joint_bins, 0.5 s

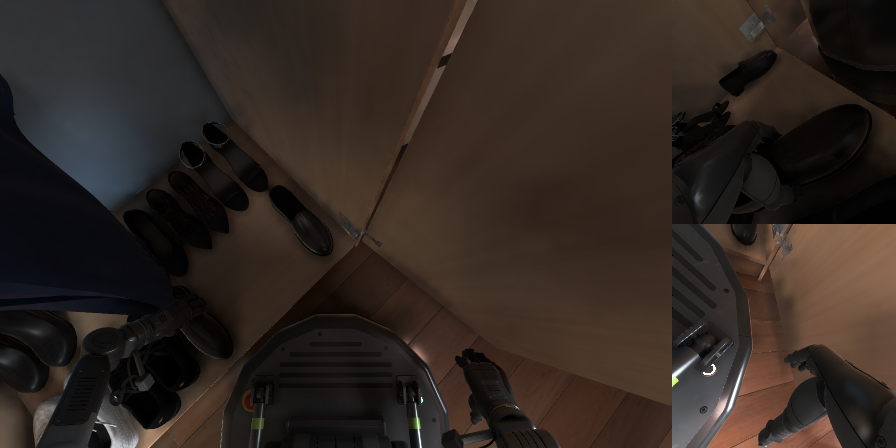R joints -40 10 5 122 0 -35 5, 113 -288 171, -34 -13 -93, 94 1 -34, 96, tips 15 -12 123, 21 104 125, 4 106 125, -13 106 122, -28 102 104. L joints -1 26 11 69 85 -47 -107, 248 395 37, -4 6 -100, -66 75 7, 54, tips 16 -13 124, 21 -81 125, 4 -81 125, -13 -81 121, -27 -87 110. Torso joints 8. Base. Head 0 46. Camera 310 1 872, 24 0 -97, 0 -100 0

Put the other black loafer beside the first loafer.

128 128 128 128 128 128 128 255 128 128 128 128 128 128 128 128 128 128 128 128 128 128 128 109 135 133 160 125 125 150 102 128 128 128 128 128 128 128 128 128 127 129 127 128 128 128 128 128 128 128 128 128
